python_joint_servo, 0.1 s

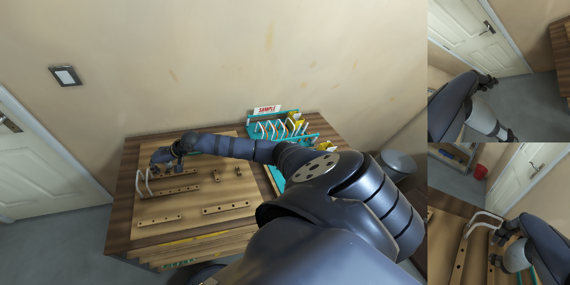R joints 28 42 -45 98 56 -44 -7, 538 -147 140, 8 14 -99, 73 66 16, 18, tips 15 30 125, 24 63 125, 6 63 125, -9 40 66, -21 40 59. L joints 24 62 9 141 67 -107 42, 392 317 430, 0 0 -100, -100 0 0, 96, tips 15 12 123, 21 -106 124, 4 -106 125, -13 -107 122, -28 -104 102. Torso joints 849. Base. Head -41 49. Camera 109 -52 758, 50 -44 -75, -66 -75 0
right.servo_j([0.485, 0.726, -0.792, 1.702, 0.974, -0.772, -0.120])
right.gripper.move(0.018)
right.move_thumb(0.015, 0.030, 0.125)
right.move_index(0.024, 0.063, 0.125)
right.move_middle(0.006, 0.063, 0.125)
right.move_ring(-0.009, 0.040, 0.066)
right.move_little(-0.021, 0.040, 0.059)
left.servo_j([0.411, 1.074, 0.151, 2.455, 1.170, -1.870, 0.726])
left.gripper.move(0.096)
left.move_thumb(0.015, 0.012, 0.123)
left.move_index(0.021, -0.106, 0.124)
left.move_middle(0.004, -0.106, 0.125)
left.move_ring(-0.013, -0.107, 0.122)
left.move_little(-0.028, -0.104, 0.102)
torso.move(0.849)
base.move(0.000, 0.000, 0.000)
head.move(-0.722, 0.850)

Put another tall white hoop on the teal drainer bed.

right.servo_j([0.648, 0.602, -0.875, 1.474, 1.260, -0.811, -0.500])
right.gripper.move(0.019)
right.move_middle(0.006, 0.063, 0.126)
right.move_little(-0.021, 0.040, 0.058)
left.servo_j([0.409, 1.074, 0.155, 2.458, 1.173, -1.871, 0.727])
